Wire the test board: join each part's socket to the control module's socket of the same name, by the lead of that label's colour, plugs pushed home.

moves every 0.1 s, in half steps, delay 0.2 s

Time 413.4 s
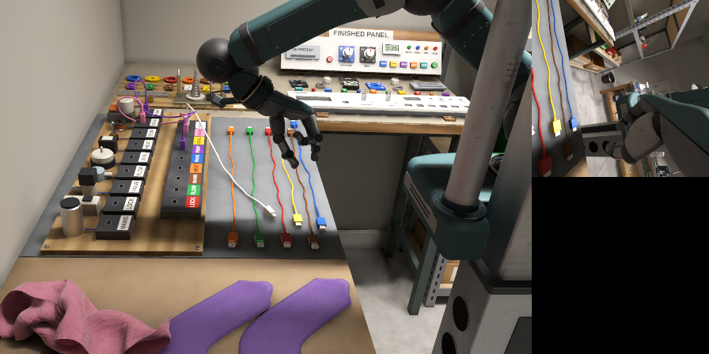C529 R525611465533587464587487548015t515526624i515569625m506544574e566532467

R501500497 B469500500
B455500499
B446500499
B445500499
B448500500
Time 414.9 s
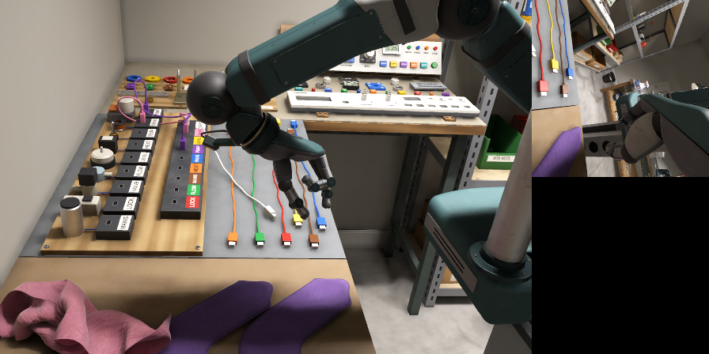C529 R526611423536587467582487556015t515526624i515569625m506544574e567532429

B527502572
B525502568
B523502563
B520501552
B516501540
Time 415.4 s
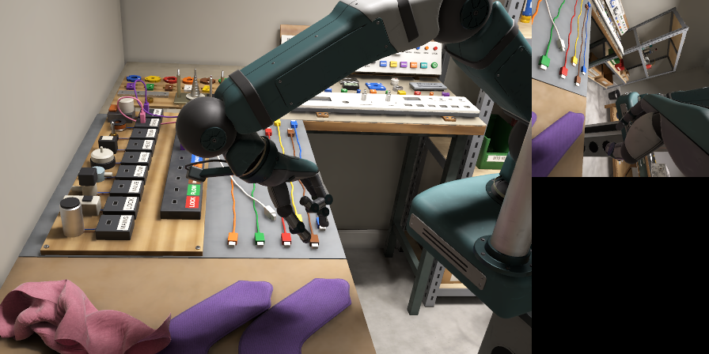C529 R525611408544587478564487575015t515526624i515569625m506544574e563532424

B510501527
R501500502 B504500512
R501500502 B503500495
B507500479
B513500464
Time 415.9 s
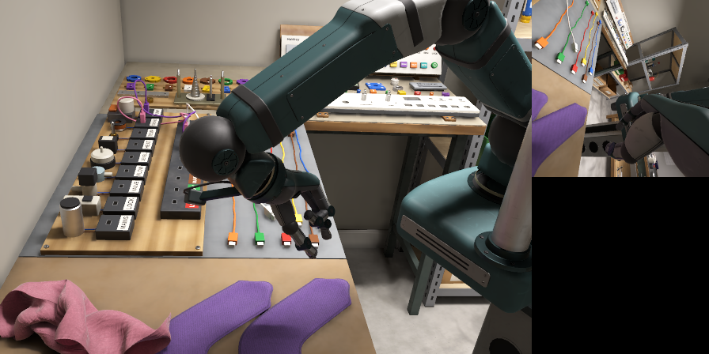C529 R526611401546587484554487583015t515526624i515569625m506544574e561532423

R498498505 B518500450
R498498505 B522499439
B525499430
B526498426
R501500502500500500500 B526498426
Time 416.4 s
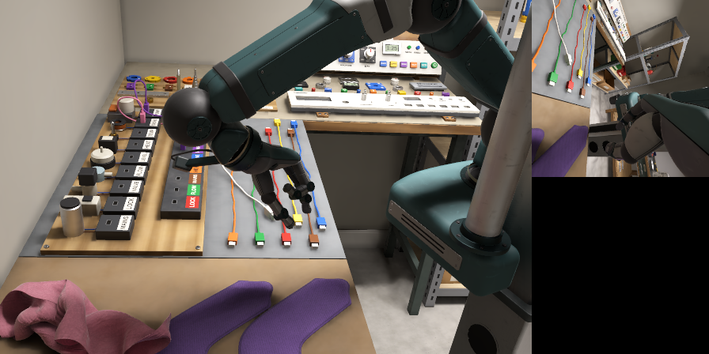C529 R518611422543587477565487575015t515526624i515569625m506544574e556532438

R503500501 B525498428
B523499436
B520499445
B516499458
B510500472
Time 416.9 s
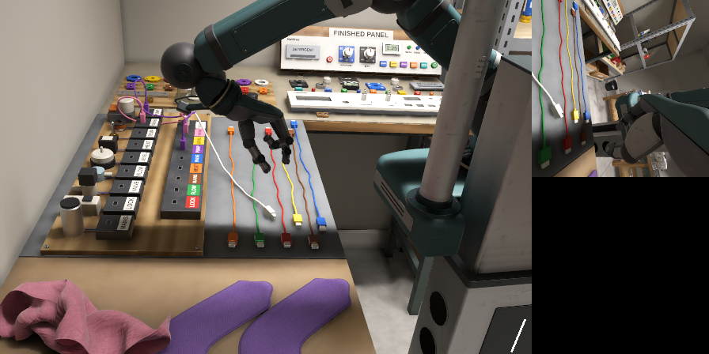C529 R512611464536587466583487555015t515526624i515569625m506544574e552532469

R500500496 B504500488
hold
R500500494
hold
hold
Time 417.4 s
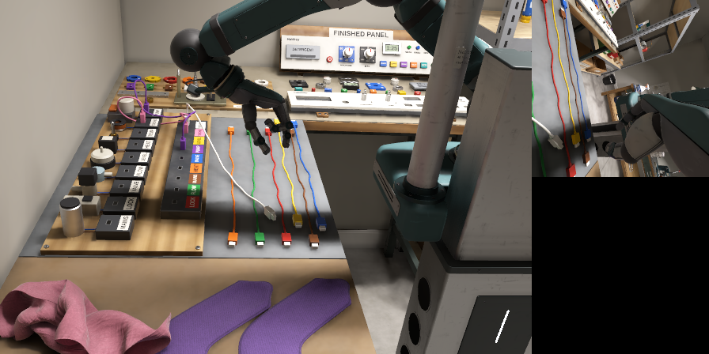C529 R512611477533587463587487547015t515526624i515569625m506544574e553532479

R500548500499500498500
R498596501500500494500
R496616501500500494500
R496608501500500496500
R501566502
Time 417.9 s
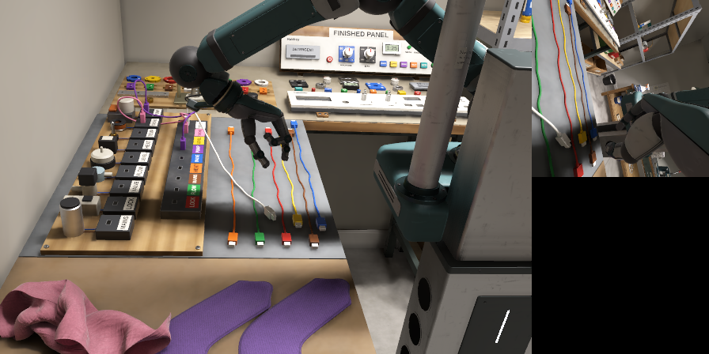C529 R512621477535586463587485548015t515526624i515569625m506544574e549537479

R501522502500500500500
R501500502500500500500
hold
hold
hold
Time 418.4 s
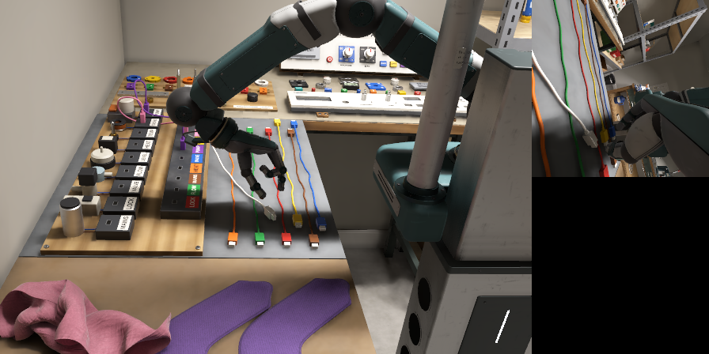C529 R512636478537585463586483547015t515526624i515569625m506544574e543545479

hold
R490510495493494509500t500502500i500499500
R476522492485488518500t501506499i501495499m500500499
R471528491484486521500t500502500i500499500m500500501
R473528491485486518500t501506499i501495499m500500499
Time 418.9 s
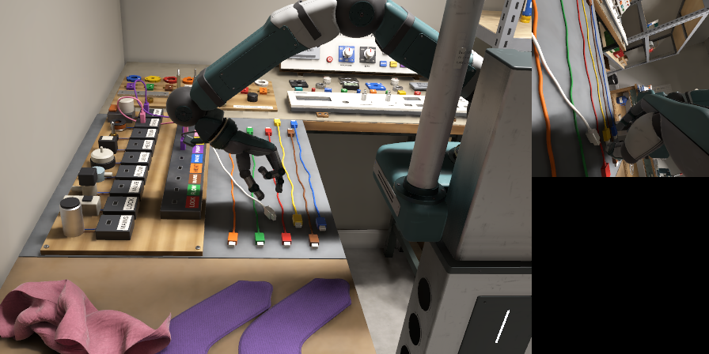C529 R509638477534585460585491552012t515528624i515567625m506544574e543545479

R485528495490490512500t500499500i500501500m500500501
R496528500t500505499i500496499m500500499
R507516506502504495500t500499500i500502500m500500501
R514504508506508487500t500505499i500496499m500500499
R517498511505508485500t501509498i501492498m500500497
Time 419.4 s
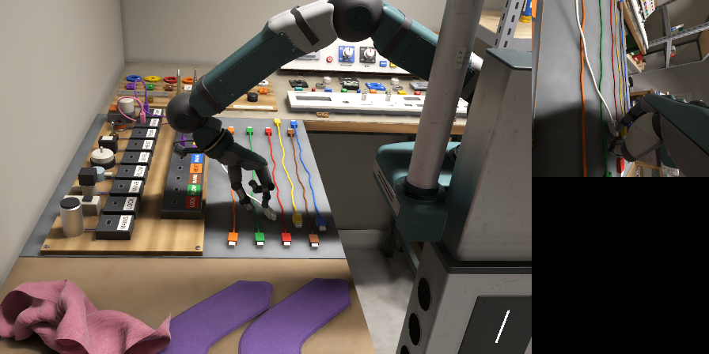C529 R505645476529585456582502558007t515532623i516564625m506544573e542547479

R517500511505508485500t501510497i501490497
R517504511507508485500t501508498m500500497
R517508511507508485500t499490503i499508503m500500502
R517510511505506490500i498510504m500499503
R516514509502504493500
